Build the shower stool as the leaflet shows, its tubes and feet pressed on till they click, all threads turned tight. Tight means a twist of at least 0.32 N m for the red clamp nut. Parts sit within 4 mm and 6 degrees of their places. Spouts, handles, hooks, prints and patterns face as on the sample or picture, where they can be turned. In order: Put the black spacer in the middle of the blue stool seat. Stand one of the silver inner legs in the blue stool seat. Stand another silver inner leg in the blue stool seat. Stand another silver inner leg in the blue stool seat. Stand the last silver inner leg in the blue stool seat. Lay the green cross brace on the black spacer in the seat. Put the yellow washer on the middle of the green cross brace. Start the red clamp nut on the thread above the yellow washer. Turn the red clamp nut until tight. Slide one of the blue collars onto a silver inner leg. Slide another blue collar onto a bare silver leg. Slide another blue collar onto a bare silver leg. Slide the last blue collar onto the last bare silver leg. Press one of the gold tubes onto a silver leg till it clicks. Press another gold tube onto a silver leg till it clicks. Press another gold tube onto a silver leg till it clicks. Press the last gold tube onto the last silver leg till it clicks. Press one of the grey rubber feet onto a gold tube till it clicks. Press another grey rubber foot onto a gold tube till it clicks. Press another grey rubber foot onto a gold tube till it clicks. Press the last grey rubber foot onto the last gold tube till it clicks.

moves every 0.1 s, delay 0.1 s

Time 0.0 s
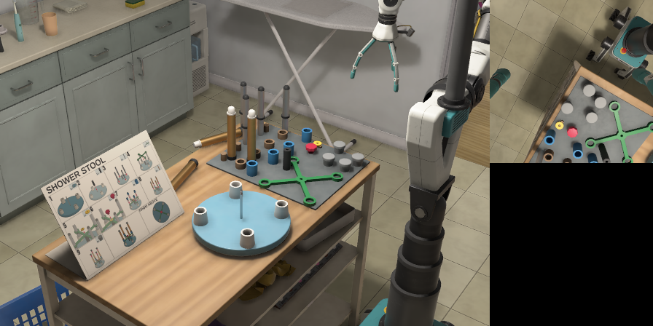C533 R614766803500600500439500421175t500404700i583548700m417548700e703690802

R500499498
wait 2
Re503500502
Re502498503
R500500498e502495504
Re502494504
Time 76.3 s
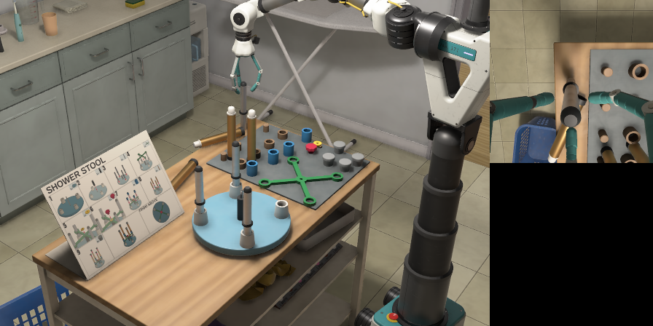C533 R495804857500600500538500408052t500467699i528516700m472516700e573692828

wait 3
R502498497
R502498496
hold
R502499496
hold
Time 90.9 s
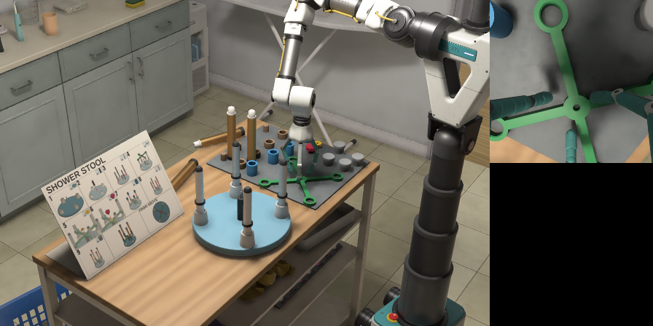C533 R544841762500600500581500441057t500465699i530518699m470517699e552695813

R502511500
hold
hold
hold
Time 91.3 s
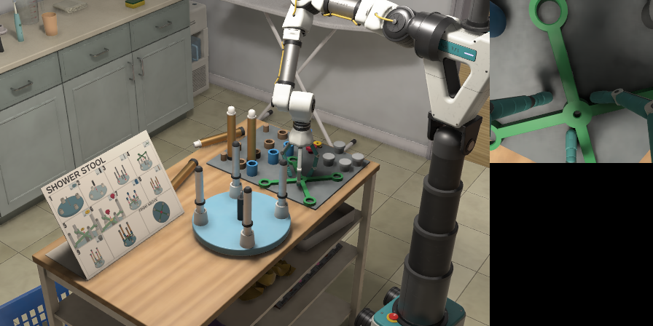C533 R544844762500600500581500441057t500465699i530518699m470517699e551697812

Rt500502500i498499500m502499500
Rt500508500i493496500m507496500
Rt500512500i490494500m510494500
Rt500512500i490494500m510494500
Rt500503499i495497499m505497499
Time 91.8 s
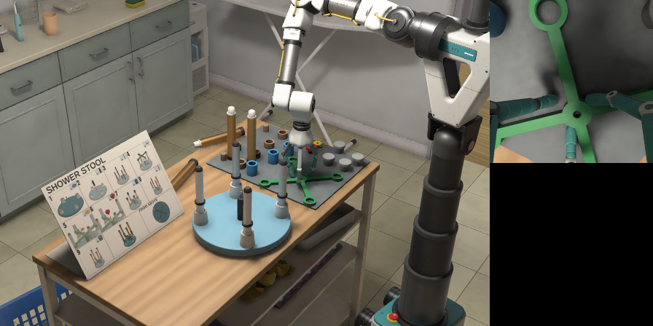C533 R544844762500600500581500441038t500477699i523513700m476513700e551697812

Rt500513495i479489492m521489492
R501500500t500526489i461479482m539479482
Rt500534484i450474472m551474472
hold
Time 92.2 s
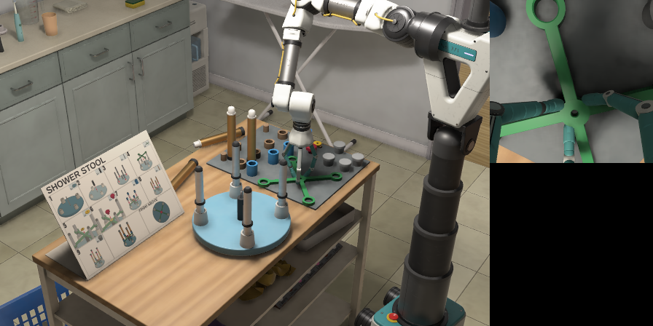C533 R544844762500600499581500441029t500484695i522509698m478509698e551697812

Rt500531486
Rt500530487i450475473m551475472
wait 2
R502488499
R501477498
R499462493
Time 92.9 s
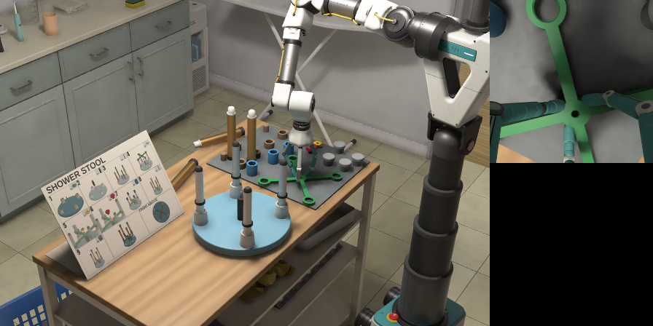C533 R544840762500600500581500441029t500485695i522510698m478509698e552695813

R498452487
R494446475
R492445466
R490447458
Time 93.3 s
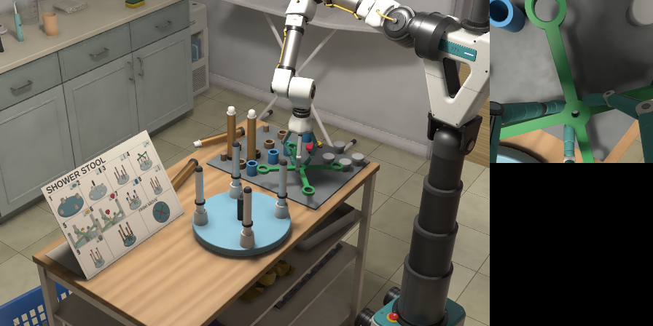C533 R542824755500600500581500441029t500485695i522510698m478509698e555687815

R489448456
R489449454500501500500t500528488i449475472m552475472
R488450454
R486450455
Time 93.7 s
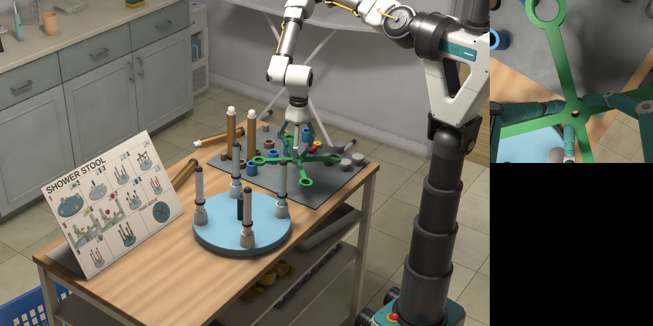C533 R538807740500600500580500441029t500485695i521510698m478509698e554689814

R484449457
R481448459
R479448461
R476448463m552476471
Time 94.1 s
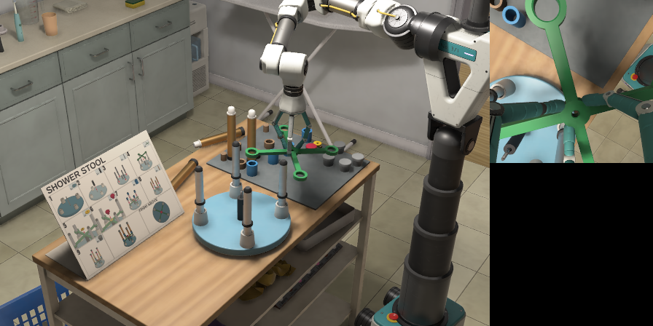C533 R530788724500600500580500440029t500485695i521510698m478509698e548695810

R473448465
R469448469
R466448471e478514472
R464448474
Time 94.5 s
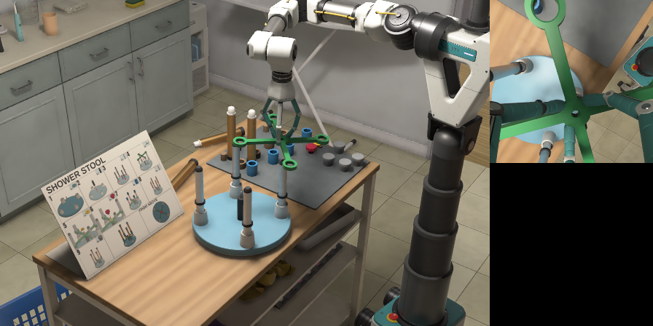C533 R519771713500600500580500440029t500485695i522510698m478510698e541702801

R462449476t500528489i448476472m553476471
R459452477
R457458477
R456477476500501500500
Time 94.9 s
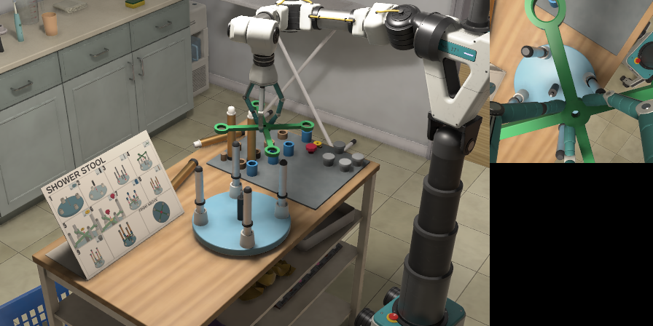C533 R504756705501600500580499441029t500485695i522510698m478510698e533706788

R457501477
R468529483
R481548489
R493557496
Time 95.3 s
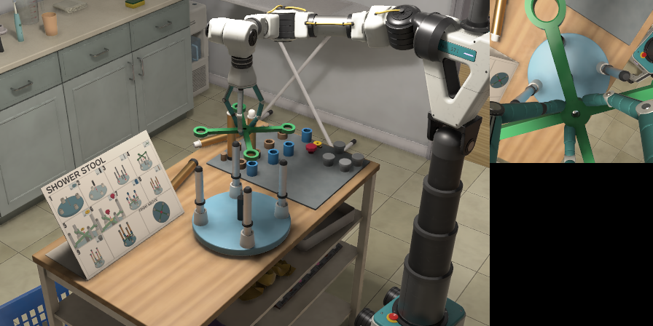C533 R493763700501600500580499440029t500485695i521510698m478510698e529710779

R499555499
R501545500
R502532500500500501500t500527489i447477471m553477471
R502518500
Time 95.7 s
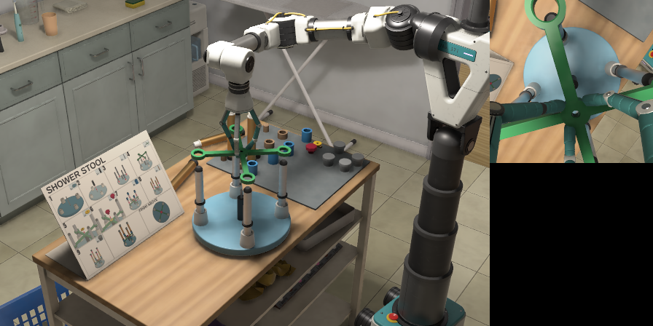C533 R493780699501600500580499440029t500485695i521510698m478510698e530714780

hold
hold
hold
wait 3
R503497500
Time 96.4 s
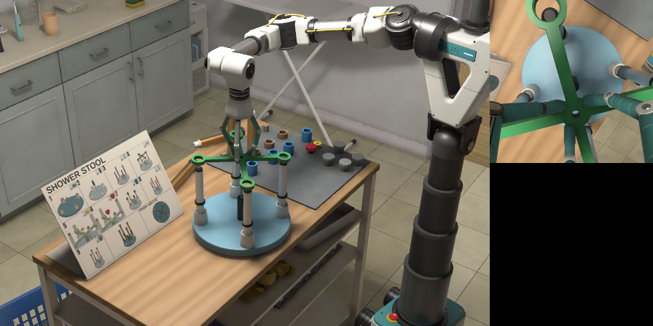C533 R493782699500600500580500440029t500485695i521510698m478510698e530715780

Rt500526490m554477470
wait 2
R501502501498499498500
R500506501496499496500
R500508501496499496500
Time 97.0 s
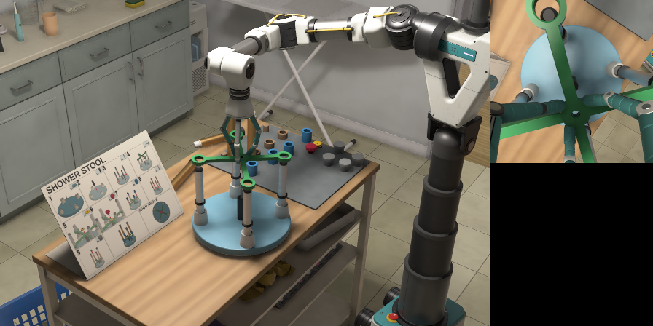C533 R493783700502600498580497441029t500485695i521510698m478510698e531715781

R500509500
R501509500
R502510499
R502511500499500500500
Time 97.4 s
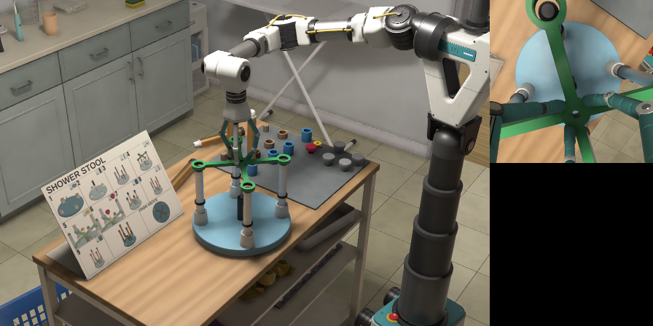C533 R493787699504600496580494441029t500485695i521510698m478510698e531716781

R502514500
R502522500
R502530500t500525491i446477470m555478469
R502536500
